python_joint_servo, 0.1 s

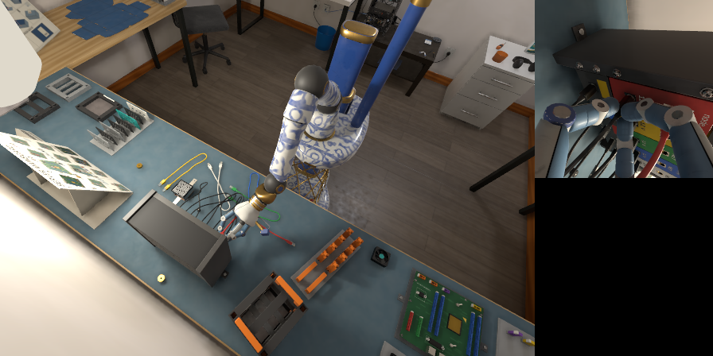R joints 9 41 8 106 37 -32 1, 717 -105 127, 80 -32 -50, 23 -61 76, 7, tips 0 -14 145, 5 3 140, -12 9 145. Torso joints 515. Base. Camera 915 93 953, -49 -18 -85, -45 89 7
arm.servo_j([0.159, 0.717, 0.135, 1.847, 0.652, -0.557, 0.012])
arm.gripper.move(0.007)
arm.move_thumb(0.000, -0.014, 0.145)
arm.move_index(0.005, 0.003, 0.140)
arm.move_middle(-0.012, 0.009, 0.145)
torso.move(0.515)
base.move(0.000, 0.000, 0.000)

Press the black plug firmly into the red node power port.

arm.servo_j([0.195, 0.715, 0.166, 1.884, 0.563, -0.603, 0.072])
arm.gripper.move(0.009)
arm.move_thumb(0.000, -0.015, 0.145)
arm.move_index(0.007, 0.004, 0.142)
arm.move_middle(-0.012, 0.008, 0.145)
